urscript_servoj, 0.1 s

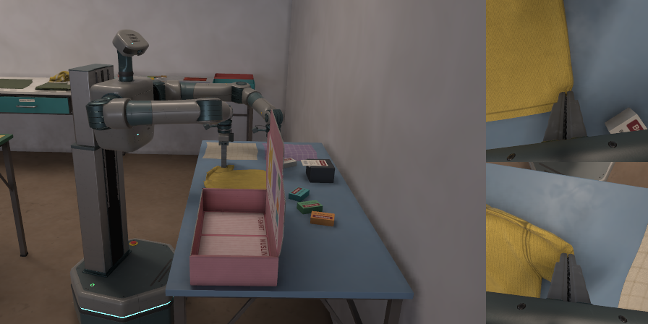R joints 96 -7 -104 97 -86 75 -93, 456 171 16, 0 0 -100, -27 96 0, 2. L joints 91 29 -99 83 -89 81 -111, 690 176 15, 0 0 -100, -27 96 0, 2. Torso joints 612. Base. Camera 1037 -1705 752, -24 91 -34, 97 26 3
servoj([1.6705, -0.1202, -1.8096, 1.6901, -1.5064, 1.3085, -1.6234]) # right
rq_move(252) # right
servoj([1.5814, 0.5145, -1.7292, 1.4435, -1.5449, 1.4147, -1.9379]) # left
rq_move(251) # left
set_torso([0.612])
set_base([0.000, 0.000, 0.0000])

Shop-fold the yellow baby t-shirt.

servoj([1.6937, -0.0928, -1.7804, 1.7170, -1.4833, 1.3178, -1.6359]) # right
rq_move(249) # right
servoj([1.5948, 0.4972, -1.7329, 1.4294, -1.5375, 1.4443, -1.9356]) # left
rq_move(248) # left
